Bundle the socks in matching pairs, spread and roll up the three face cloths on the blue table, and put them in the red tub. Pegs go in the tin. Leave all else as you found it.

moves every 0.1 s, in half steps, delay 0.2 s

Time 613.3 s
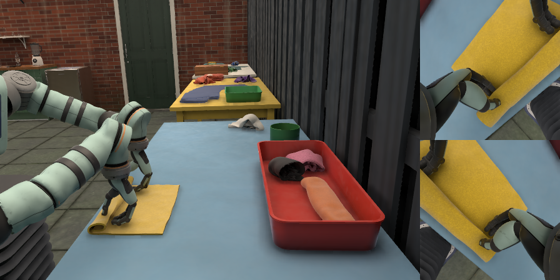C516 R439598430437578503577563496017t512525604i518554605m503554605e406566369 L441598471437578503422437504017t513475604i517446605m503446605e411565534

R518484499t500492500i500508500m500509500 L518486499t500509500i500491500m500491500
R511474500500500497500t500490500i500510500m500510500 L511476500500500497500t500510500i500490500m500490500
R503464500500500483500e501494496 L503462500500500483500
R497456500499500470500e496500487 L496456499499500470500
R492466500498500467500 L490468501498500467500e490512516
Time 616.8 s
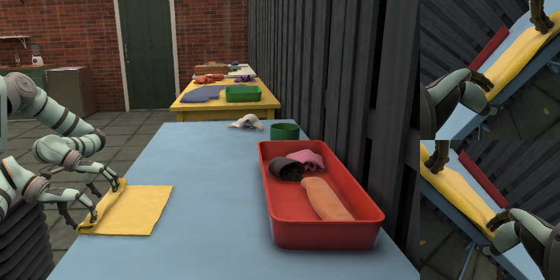C516 R420602431541591498591459496039t512514604i518565605m504566605e384584359 L422602472541591499409541504038t513486604i518435606m503435605e389584547

R484506501499500476500i499498500e499502501 L486506500499500476500
R487504501500500480500 L487504501500500480500i499501499
R492502500499500484500i500497500 L490502501500500486500
R493502501499500490500m499498499 L493500499499500490500m500501500
R496500501500500494500m499497499 L496500499500500494500i500501500
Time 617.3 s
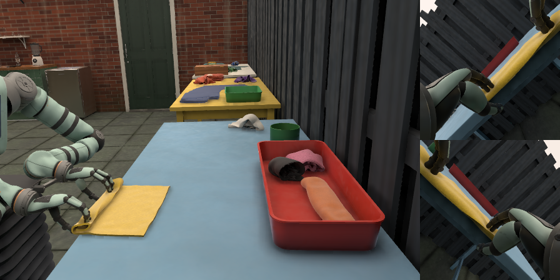C516 R417603431559581498581441496039t512514604i517565605m504566606e384584359 L419603473559581498419559504038t513486604i518436605m503435605e388584548

Li500500501
Rm500498499
hold
Rt500503500i500496500m500496500 Lt500498500i500503500m500503500
R501498499t500505500i500494500m500495500 L500496500t500495500i500506500m500505500
R503496500 L503494500m500505500
R503496500t500505500i500494500m500495500 L503494500t500496501i500506500m500506500
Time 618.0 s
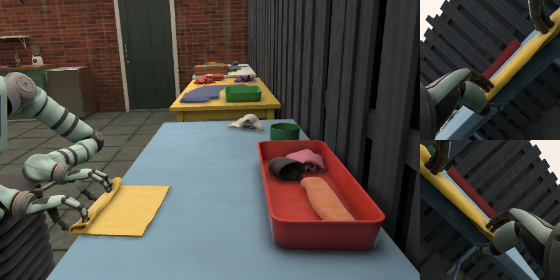C516 R417603431562578497578438496037t512514604i518563606m503564605e383585359 L419604472561579498421562504037t513486604i518436606m503436605e388585548

R503496500t500504500i500493500m500495500 L503494500t500496501i500507500m500506500
R503494500t500504500i500493500m500495500 L503494500t500496500i500507500m500506500
R503496500t500504500i500492499m500494500 L503494500t500494499i500507499m500506499
R503496500t500504500i500491499m500494500 L503494500t500494499i500508499m500506499
R501496499t500504500m500494500 L503494500m500506500
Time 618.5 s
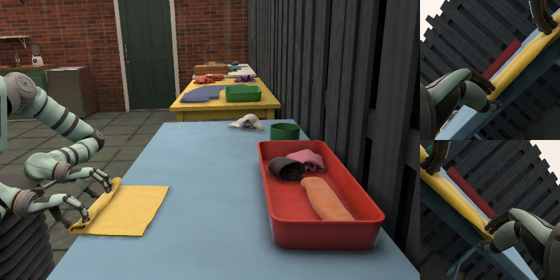C516 R418602431562578497578438496024t512521605i518557606m503558606e384584359 L420603472561579497421561504022t513479605i518445606m503444606e388584548

R501496499t500504500m500494499 L503494500t500497500m500505500
R504496499t500505500m500494499 L503494500t500497500
R504496499t500506500 L503494500t500496501
R503496500t500503499i500496499m501498499 L503494500t500496500
R503494500t500508497i500493498m501496498 L503494500t500497499i500503499m500502499
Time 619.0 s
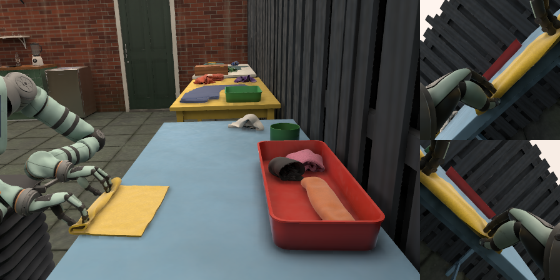C516 R419601431562578497578438496013t513525605i518551606m503552606e385584359 L421602472561579498421561504009t513473604i518451605m503451606e389584548

R504494499t501512496i499490497m501494498 L503494500t500492497i500507498m500505499
Rt501513496i499490497 Lt501491497i500508498
Lt501490497i499508498m500504499
L499498499
Lt500494498i499506498
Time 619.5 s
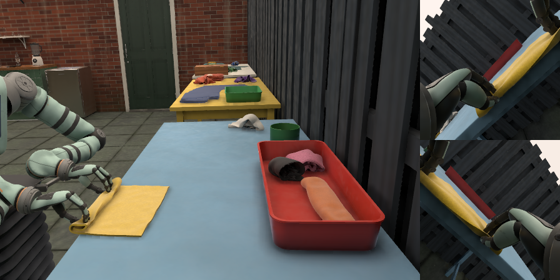C516 R420601431562579497579438496006t513530604i518548606m504549605e385583359 L422601472561579498421561504002t513469604i518454605m503455605e390583548

Lt500496499i500505499
Lt500497499i500504499m500501500
Lt500497499i500503499
Lt500498500
hold
L496500501t500499499i500500499m500498500
L493500501t500499500i500498500m500496501
L492500500t500506500i500492500m500490500
L493500499t500502500i500497500m500495500
L493500499t500506500i500492500m500492500
